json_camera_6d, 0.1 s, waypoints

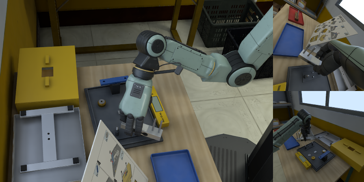R 1 107 1043, -9 66 74, -32 69 -65, 24, tips 20 34 148, 31 77 150, 8 77 150, -13 52 67. Base. Camera 951, 8 -67 -74
{"arm": {"position": [0.001, 0.107, 1.043], "rotation": [0.943, 0.294, -0.153, -0.320, 0.688, -0.651], "gripper": 0.024, "thumb": [0.020, 0.034, 0.148], "index": [0.031, 0.077, 0.150], "middle": [0.008, 0.077, 0.150], "ring": [-0.013, 0.052, 0.067]}, "base": [0.000, 0.000, 0.000]}

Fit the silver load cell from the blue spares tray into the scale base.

{"arm": {"position": [-0.036, 0.074, 1.067], "rotation": [0.996, 0.074, 0.044, -0.026, 0.745, -0.666], "gripper": 0.010, "thumb": [0.023, 0.069, 0.135], "index": [0.029, 0.059, 0.144], "middle": [0.007, 0.059, 0.142], "ring": [-0.013, 0.052, 0.067]}, "base": [0.000, 0.000, -0.001]}
